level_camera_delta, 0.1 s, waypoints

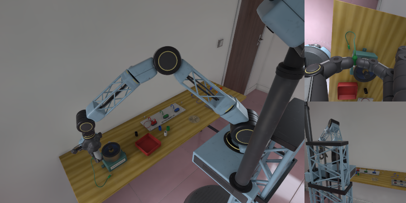R -365 819 623, -10 99 2, -71 -9 69, 4, tips 0 -16 158, 30 106 172, 0 12 160, -30 110 169. Base. Camera 1051, -3 59 81, 100 5 0

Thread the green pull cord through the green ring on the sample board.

R510414507497535497496t500502499i500505496m500494497r500502498 B500500500
